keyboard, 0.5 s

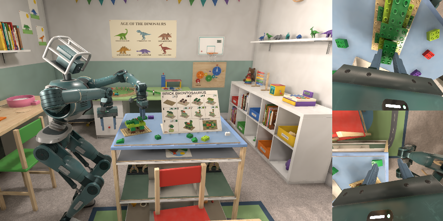R -332 453 1075, 0 100 -2, -96 0 -27, 54. L -165 472 1323, 1 100 0, -43 0 90, 30. Base. Camera 584, 0 31 95, 100 0 0

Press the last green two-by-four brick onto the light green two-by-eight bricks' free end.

L> a4 f5 s1 x30
